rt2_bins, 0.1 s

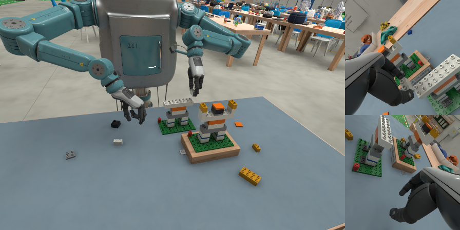R 461 -80 98, 0 0 -100, 58 82 0, 21, tips 15 21 124, 16 71 125, 6 43 74. L 415 174 178, 1 0 -100, -100 -3 -1, 14, tips 15 -28 124, 15 -68 125, 6 -45 63. Base. Camera 1036 -114 524, -78 25 -57, 27 96 6

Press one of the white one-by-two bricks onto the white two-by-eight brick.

0 131 117 122 128 129 142 188 128 128 128 128 128 128 128 128 128 128 128 124 128 128 128 254 128 128 128 128 128 128 128 128 128 128 128 128
